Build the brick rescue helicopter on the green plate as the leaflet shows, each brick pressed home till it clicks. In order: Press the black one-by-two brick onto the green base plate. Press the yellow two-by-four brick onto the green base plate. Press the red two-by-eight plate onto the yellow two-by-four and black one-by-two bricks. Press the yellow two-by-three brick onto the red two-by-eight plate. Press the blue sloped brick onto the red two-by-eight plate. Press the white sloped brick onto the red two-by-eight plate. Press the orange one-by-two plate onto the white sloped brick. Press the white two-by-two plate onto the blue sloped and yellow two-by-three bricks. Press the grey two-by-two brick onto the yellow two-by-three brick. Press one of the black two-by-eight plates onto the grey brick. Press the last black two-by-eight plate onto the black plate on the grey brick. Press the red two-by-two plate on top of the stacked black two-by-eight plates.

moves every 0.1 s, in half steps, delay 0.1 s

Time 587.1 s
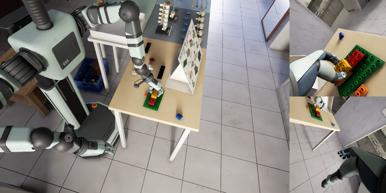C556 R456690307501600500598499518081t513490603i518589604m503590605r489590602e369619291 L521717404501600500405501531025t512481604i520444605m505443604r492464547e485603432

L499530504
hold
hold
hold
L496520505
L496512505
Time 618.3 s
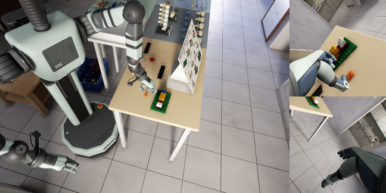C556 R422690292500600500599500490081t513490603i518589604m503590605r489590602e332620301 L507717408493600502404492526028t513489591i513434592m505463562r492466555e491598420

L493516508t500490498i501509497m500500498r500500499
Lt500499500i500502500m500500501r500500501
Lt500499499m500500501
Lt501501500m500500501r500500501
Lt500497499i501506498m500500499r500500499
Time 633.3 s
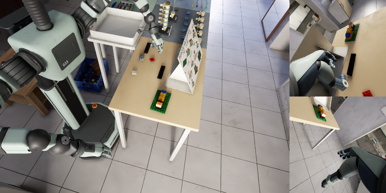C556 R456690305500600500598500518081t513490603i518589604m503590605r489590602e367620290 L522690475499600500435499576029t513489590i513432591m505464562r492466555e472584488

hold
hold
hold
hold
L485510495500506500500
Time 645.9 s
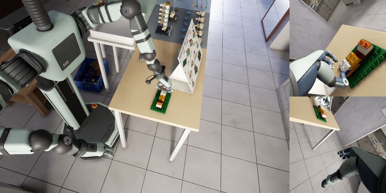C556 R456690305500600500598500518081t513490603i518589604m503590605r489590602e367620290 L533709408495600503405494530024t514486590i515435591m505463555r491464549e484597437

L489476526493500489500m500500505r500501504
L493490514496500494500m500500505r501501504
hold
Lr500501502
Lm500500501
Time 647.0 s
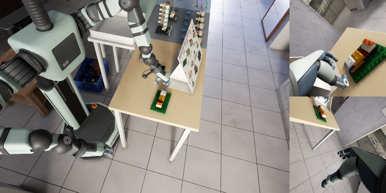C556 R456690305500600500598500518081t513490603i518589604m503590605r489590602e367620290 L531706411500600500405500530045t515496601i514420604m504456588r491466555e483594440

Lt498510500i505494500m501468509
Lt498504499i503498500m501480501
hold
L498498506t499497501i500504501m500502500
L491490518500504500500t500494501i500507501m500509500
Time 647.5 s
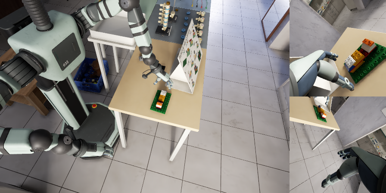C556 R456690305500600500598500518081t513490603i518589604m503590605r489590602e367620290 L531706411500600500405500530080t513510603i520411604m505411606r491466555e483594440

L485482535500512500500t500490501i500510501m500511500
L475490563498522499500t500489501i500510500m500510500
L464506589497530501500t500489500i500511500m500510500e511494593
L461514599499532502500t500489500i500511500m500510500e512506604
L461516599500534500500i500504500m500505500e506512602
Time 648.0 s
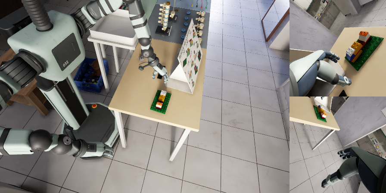C556 R456690305500600500598500518081t513490603i518589604m503590605r489590602e367620290 L525705427500600500411500547057t513496605i520426605m505427606r491466555e484590459

L460518596500536500500t500497500i500504500m500504500
L457518597500536500500t500501500i500501500m500501500
L458516595500534500500t500494500i500505500m500505499
L459516598500534500500t500500499i500501500m500501500
L461516599500534500500t500498500i500502500m500502500
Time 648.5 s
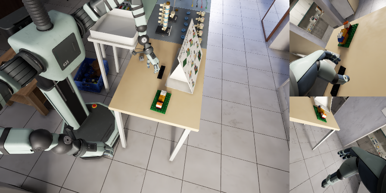C556 R456690305500600500598500518081t513490603i518589604m503590605r489590602e367620290 L514709454500600500431500572044t513490605i520432606m505433605r491466555e482595484

L461516597500534500500i500499500m500498500
L460516596500534500500
L460516596500534500500
L462516590500532500500
L464516583500530500500
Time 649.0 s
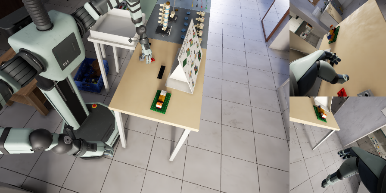C556 R456690305500600500598500518081t513490603i518589604m503590605r489590602e367620290 L504714480500600500457500590045t513489605i520432606m505432605r491466555e478603498

L474512561500522500500
L484506539502512501500
L491502518502506501500
hold
L498498499
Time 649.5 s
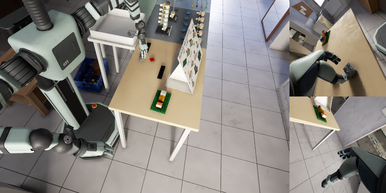C556 R456690305500600500598500518081t513490603i518589604m503590605r489590602e367620290 L499716492500600500471500596045t513489605i520432606m505432605r491466555e477606502

hold
hold
L494508500499496502500
L491518501499494502500
L491528501498494499500
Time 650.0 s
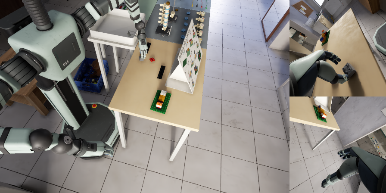C556 R456690305500600500598500518081t513490603i518589604m503590605r489590602e367620290 L498718492499600500469500595045t513489605i520432606m505432605r491466555e477608502

L496532501t500498500i500502500m500502500
L498526499t500495500i500505500m500505500
L498516499
Lt500495500i500505500m500505500
Lt500495500i500505500m500505500
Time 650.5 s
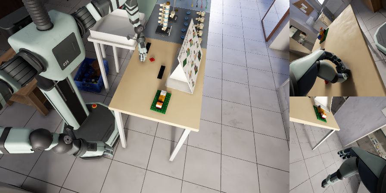C556 R456690305500600500598500518081t513490603i518589604m503590605r489590602e367620290 L497724492500600499467500594036t513485605i520437606m505436605r491466555e477613505

Li500506500m500505500
Lt500495500i500506500m500505500
Lt500499500i500504500m500505500
Lt500496499m500501499
Lt501488497i500505498m500504498r500500499
Lt502479494i499508497m500506497r500500497
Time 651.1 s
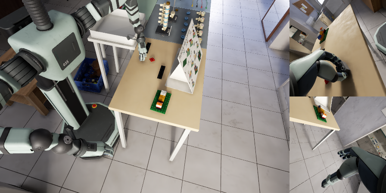C556 R456690305500600500598500518081t513490603i518589604m503590605r489590602e367620290 L497724492500600499467501594029t513483605i520442606m505441605r491466555e477613505

L498498499t502478494i499510497m500509497
L498484499i499511497
L502470494500498500500r500500498
L509464467500490500500r500500498
L518464438500482500500r500500498
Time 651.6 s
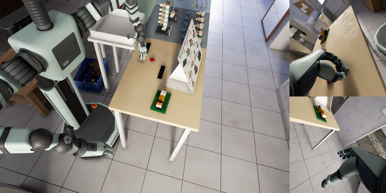C556 R456690305500600500598500518081t513490603i518589604m503590605r489590602e367620290 L498720491500600499466501594026t513481604i521442605m506441605r491466552e478608502

L528470416502478501500
L532476405502474501500m499509497r500499498
L534478399500472500500
L533478401501472498500
L532478403501474498500r500499498e511476451
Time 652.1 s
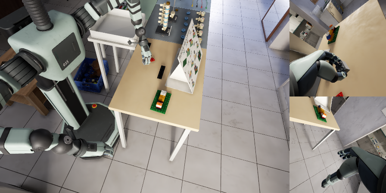C556 R456690305500600500598500518081t513490603i518589604m503590605r489590602e367620290 L507713467499600500445500583026t513481604i521442605m506441605r491465549e482598489

L533480401498474499500
L532480403498472499500
L532480403500472500500
L533478401500472500500
L532478403501472498500
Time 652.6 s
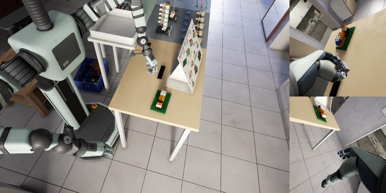C556 R456690305500600500598500518081t513490603i518589604m503590605r489590602e367620290 L516708439500600500425500567026t513481604i521442605m505441605r491464547e485592469

L533478401501472498500
L535478402500472500500
L534480404500472500500
L533482406500472500500
L531494411498474499500
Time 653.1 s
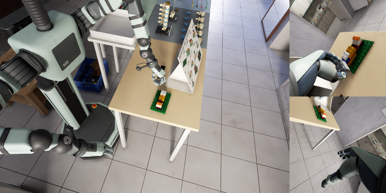C556 R456690305500600500598500518081t513490603i518589604m503590605r489590602e367620290 L526702411500600500411500545026t513481604i521442605m505441605r491464547e482590442

L527508423498476499500
L517522451501484498500
L507526481
L501518498
L501506504498500499500
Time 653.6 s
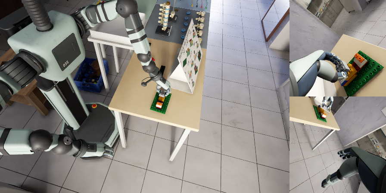C556 R456690305500600500598500518081t513490603i518589604m503590605r489590602e367620290 L531707397500600501405500532026t513481604i521442605m505441605r491464547e482597431

Lt503480494i498511497r500499500
hold
L497498501
hold
hold
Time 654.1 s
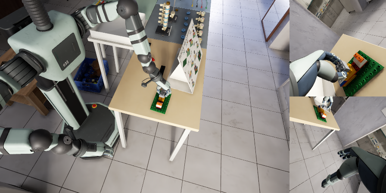C556 R456690305500600500598500518081t513490603i518589604m503590605r489590602e367620290 L531707397500600500405500532026t514480604i520442605m505441605r491463547e482597431

L499500502498498499500
L499502502498494499500
L497506501
L497508501
L499510502
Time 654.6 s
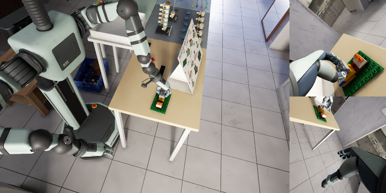C556 R456690305500600500598500518081t513490603i518589604m503590605r489590602e367620290 L531708397500600499404501530026t514480604i520442605m505441605r491463547e482599430

L501510504
L501506504
hold
hold
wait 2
L499500504499502502500
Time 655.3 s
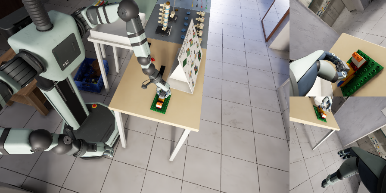C556 R456690305500600500598500518081t513490603i518589604m503590605r489590602e367620290 L531710397500600499404501530026t514480604i520442605m505441605r491463547e483600430

L499500504499504502500
L501500504
L499502504498502499500
L499504502
L499504502
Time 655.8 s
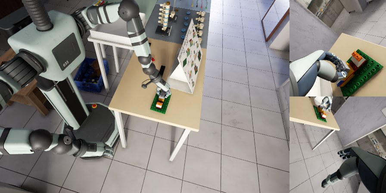C556 R456690305500600500598500518081t513490603i518589604m503590605r489590602e367620290 L531711397500600498405500532026t514480604i520442605m505441605r491463547e483600431

Lt501480494
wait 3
L499504504t501476492i498513496m500511496
L499508504t503466486i498519494m499516494
L499510504t503464484i498520493m499517493
L499512504
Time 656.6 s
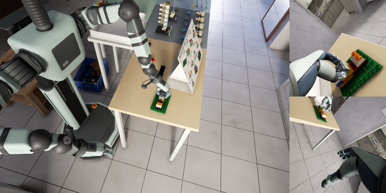C556 R455690305500600500598500518081t513490603i518589604m503590605r489590602e367620290 L531711397500600498405501532025t513480604i520442605m505442604r491463547e484601431

L499516504t504464484
L499518504
L499518504
L499520504
hold
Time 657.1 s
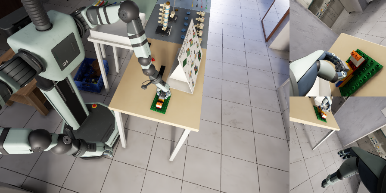C556 R455690305501600500598499518081t513490603i518589604m503590605r489590602e367620290 L531712397501600498405501532025t513480604i520443605m505442604r491463547e484602431

hold
L499510504t503471490i498514496m500513496
L499500504t501490498i499505499m500504499
Lt500501500i500499500m499500500
L497502503m499499500
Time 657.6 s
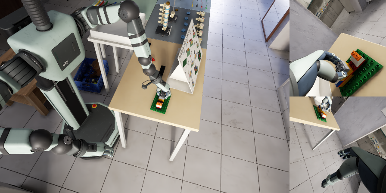C556 R456690305500600500598500518081t513490603i518589604m503590605r489590602e367620290 L531712397500600498405500532027t513482605i520442605m505442604r491463547e484602431

Li500499500m500499500
L497498503t500500499i500499500m500499500
L497488503t500502500i500497500m500497500
L498476506t500507500i500493500m500493500r500501502
L499460515t500505500m500493500r500502505
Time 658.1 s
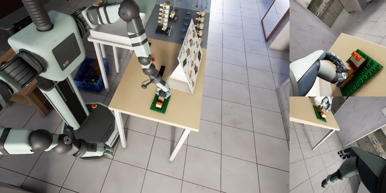C556 R456690305500600500598500518081t513490603i518589604m503590605r489590602e367620290 L531710397500600499405500532034t513485604i520438605m505438605r491464547e483599431

L495452526502500501500t500503500i500496500m500496500r500502505
L494464530t500499500i500499500r500502506
L494482530i500501500m500501500
L497496520501500498500
hold
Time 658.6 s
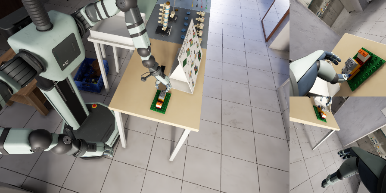C556 R456690305500600500598500518081t513490603i518589604m503590605r489590602e367620290 L530702403500600500405500532039t513487604i520435605m505434605r491466555e481592436

Lr500500501
hold
hold
Lt499503501i499496501m500504499
Lt499510501i497488501m499514491
Lt500518500i496482500m499525476
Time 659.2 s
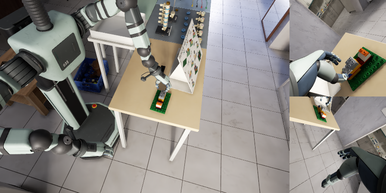C556 R456690305500600500598500518081t513490603i518589604m503590605r489590602e367620290 L530702403501600500405501532040t513488605i520433606m505436604r491466555e481592436

Lt500520498i495482498m500525463
Lt500516498i495487498m501514469
Lt500509498i497493498m501505483
Li498497499m501502494
Lm500501496
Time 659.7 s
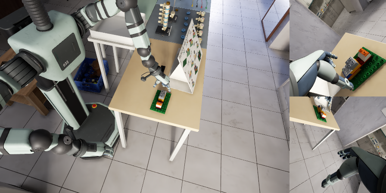C556 R456690305500600500598500518081t513490603i518589604m503590605r489590602e367620290 L530702403500600500405501532060t512510603i514412604m505463566r491466555e481592436

hold
hold
hold
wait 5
L496502522499498502500t500492501i499508500
L491504548t500489498i500512496
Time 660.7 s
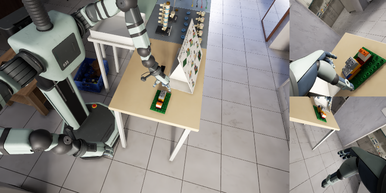C556 R456690305500600500598500518081t513490603i518589604m503590605r489590602e367620290 L530702404500600500405500532060t512510603i513411604m505464562r491466555e481592437

L488508576501500503500t500486493i500514492
L485512596501500503500t500488488i500511488
L484514605499498502500t500490489i500504494
L482514604499498502500t500496494i500504494
L482516604501498503500t500497498i500500499
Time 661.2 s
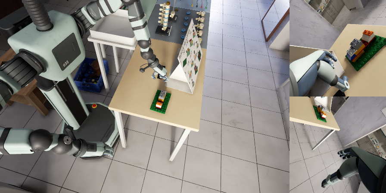C556 R456690305500600500598500518081t513490603i518589604m503590605r489590602e367620290 L526706427498600500405498530033t513492593i513429594m505464562r491466555e484591453

L482514604501498503500t500495500i501507498m500500499r500500499
L483514602501498503500t500500499i500501499m500499500r501500500
L482514604501498504500t500498500i500503499
L483514607t500501499i500499500m500500501
L484514605i500499500
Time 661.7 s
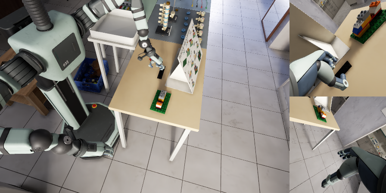C556 R456690305500600500598500518081t513490603i518589604m503590605r489590602e367620290 L522710455496600501404495529028t513489592i513433591m505463562r492466555e484593475

L483514602501498503500
L482514604
L485514603499498502500
L484514605499498502500
L482514604501498503500
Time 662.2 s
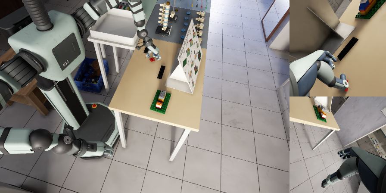C556 R456690305500600500598500518081t513490603i518589604m503590605r489590602e367620290 L518714484494600501404494527029t513489591i513432592m505464563r492466555e479598493

L482514604e480524550
L483512602501498503500e478526550
L483514602
L485512596501498503500
L485512590
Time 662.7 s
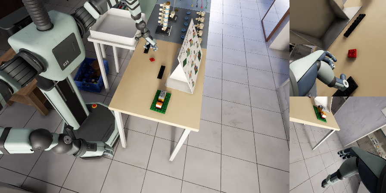C556 R456690305500600500598500518081t513490603i518589604m503590605r489590602e367620290 L513718512491600502404491526029t513489591i513432592m505464563r492466555e474605505

L489508566
L492506542499500502500
L495502520
hold
hold
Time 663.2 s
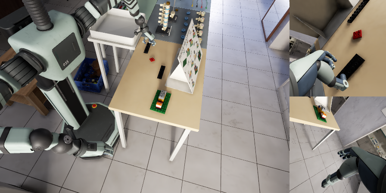C556 R456690305500600500598500518081t513490603i518589604m503590605r489590602e367620290 L511720525490599502404489526029t513489591i513432592m505464563r492466555e472609510

L498498499
hold
hold
L496504501501498498500
L493516502501496498500
L490528503500496500500
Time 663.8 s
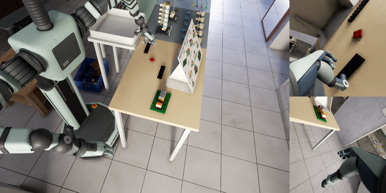C556 R456690305500600500598500518081t513490603i518589604m503590605r489590602e367620290 L511722525490599502403490524029t513489591i513432592m505464563r492466555e471610510

L490536505500496500500
L492534504
L496524501
L498514499
L498506499
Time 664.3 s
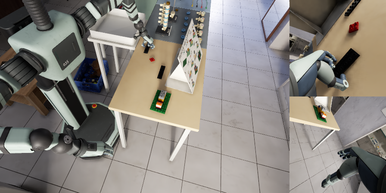C556 R456690305500600500598500518081t513490603i518589604m503590605r489590602e367620290 L510729526491600502403490522028t513489591i513433590m505464563r492466555e470616513

L496502501
L496500501
Lt500495499i500503501
Lt501494500i501505501
hold
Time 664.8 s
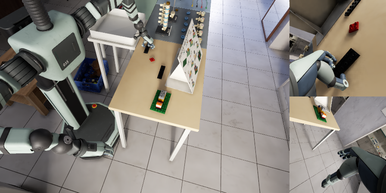C556 R456690305500600500598500518081t513490603i518589604m503590605r489590602e367620290 L510729526491600502403490522024t513486591i513435591m505464563r492466555e470617513

L496500501t501497500i501505501
Li500505501
Lt500499500
Lt500499500i500505500
Lt500497500i500505500
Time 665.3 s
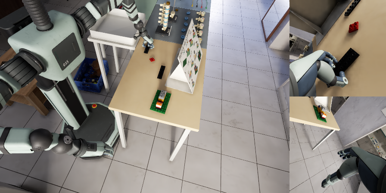C556 R456690305500600500598500518081t513490603i518589604m503590605r489590602e367620290 L510729526490600502403490522018t514483591i514441591m505464563r492466555e470616513

Li500503500
Lt500498499i500502499m500500499
Lt500495498i501504498m500500497r499500498
Lt500493498i501507497
Lm500500497r500500497
Lm500500497
Lr500500498
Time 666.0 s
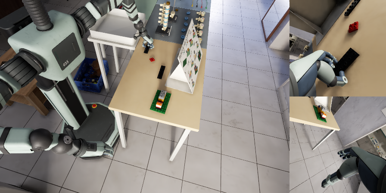C556 R456690305500600500598500518081t513490603i518589604m503590605r489590602e367620290 L509729526490599502403490522016t514482591i514442591m505464559r492466553e470616513

Lm500500497r500500498
hold
L498492499m500500497r500500498
L498478499
L502468484m500500498r500500498
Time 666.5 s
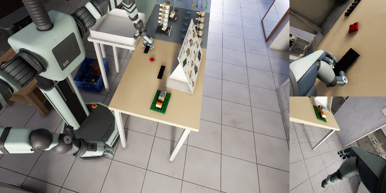C556 R456690305500600500598500518081t513490603i518589604m503590605r489590602e367620290 L509727526490599502403490522016t514482591i514442591m505463555r492466550e471615512

L507464451
L510466425502502501500m500499498r500499498
L513472409
L514478401500502500500
L515480399
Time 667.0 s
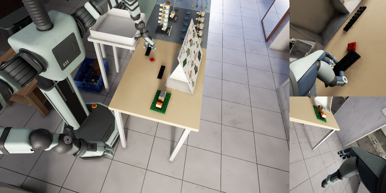C556 R456690305500600500598500518081t513490603i518589604m503590605r489590602e367620290 L513719506490599503403490524017t514482591i514442591m505462553r492465548e476603501

L514480401500502500500r500499499
L515480399500504500500e517474453
L515480399
L516480402500502500500
L514482401
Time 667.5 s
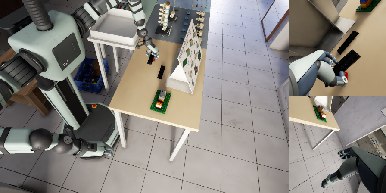C556 R456690305500600500598500518081t513490603i518589604m503590605r489590602e367620290 L518714478490599503404490526017t514482591i514442591m505462553r492465547e481596487

L514482401500502500500
L516480402
L516480402500502500500
L516480402
L516480402500502500500
